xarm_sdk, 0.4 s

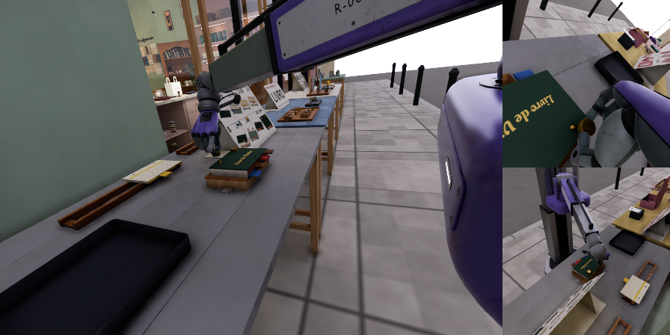R 658 -147 884, 0 0 -100, -47 88 0, 3, tips 17 30 105, 18 64 105, 7 32 70, -8 29 64, -17 31 56. Base. Camera 176 306 1107, 57 -73 -39, -81 -57 -12
arm.set_servo_cartesian([658.0, -147.3, 884.3, -179.8, -0.3, -152.1])
arm.set_gripper_position(29)
arm.move_thumb(16.6, 29.9, 104.7)
arm.move_index(18.0, 63.8, 105.3)
arm.move_middle(7.3, 32.3, 70.2)
arm.move_ring(-7.5, 28.9, 63.8)
arm.move_little(-17.1, 31.4, 56.3)
base.move(0.0, 0.0, 0.0)

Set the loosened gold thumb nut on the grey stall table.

arm.set_servo_cartesian([690.6, -152.4, 889.5, -180.1, -0.1, -191.6])
arm.set_gripper_position(0)
arm.move_thumb(17.3, 39.6, 99.3)
arm.move_index(20.0, 52.4, 98.7)
arm.move_middle(7.2, 32.0, 70.5)
arm.move_ring(-7.7, 28.7, 63.3)
arm.move_little(-16.5, 31.1, 57.2)
